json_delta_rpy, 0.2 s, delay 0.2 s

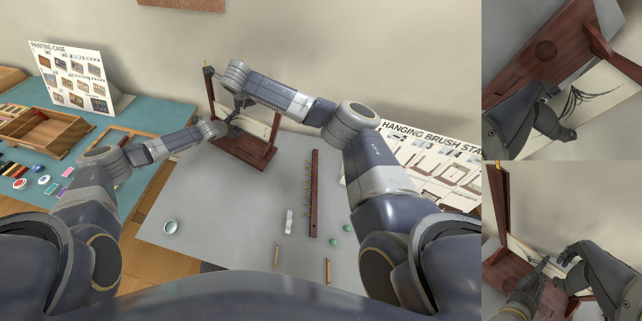R 636 0 236, 8 12 -99, 89 -45 2, 28, tips 15 26 124, 24 68 125, 6 68 125, -9 40 66, -21 39 60. L 682 16 135, 82 -57 1, -1 0 100, 85, tips 15 2 124, 20 -98 125, 3 -97 125, -13 -98 122, -28 -93 108. Base. Head 0 57. Camera 105 0 675, 54 0 -84, 0 -100 0

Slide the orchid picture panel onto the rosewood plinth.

{"right": {"position": {"x": 9.3, "y": -2.9, "z": -4.6}, "rotation": {"roll": -1.9, "pitch": 1.5, "yaw": -2.2}}, "left": {"position": {"x": 0.0, "y": 0.3, "z": 0.0}, "grip": 0.73}}
